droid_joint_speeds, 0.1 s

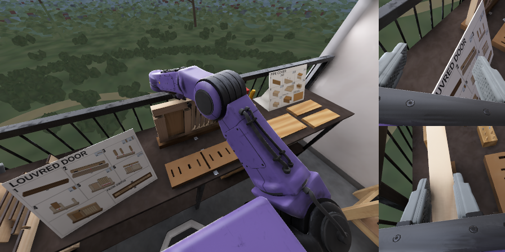R joints 125 -11 8 57 93 106 83, 629 -284 1107, 0 -82 -57, -100 0 -1, 33. L joints 125 98 74 103 111 80 -82, 487 396 1180, 53 -70 -49, -84 -53 -15, 94. Torso joints 769. Base. Camera 120 -30 1485, 63 -27 -73, -40 -92 0

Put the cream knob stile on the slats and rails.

[0.07, 0.01, 0.03, 0.10, -0.01, -0.02, 0.05, 0.75, 0.01, 0.05, 0.03, 0.04, -0.02, 0.04, 0.00, 0.00, -0.002, 0.000, 0.000, 0.00]
